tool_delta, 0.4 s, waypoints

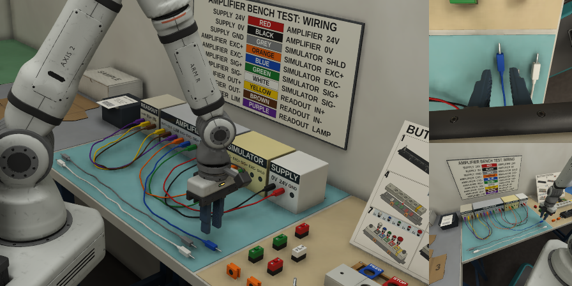R 18 642 1046, 0 100 0, -69 0 -72, 24. Base. Camera 700, 2 40 92, 100 -4 0

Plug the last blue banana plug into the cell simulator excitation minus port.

R501500542500500502500
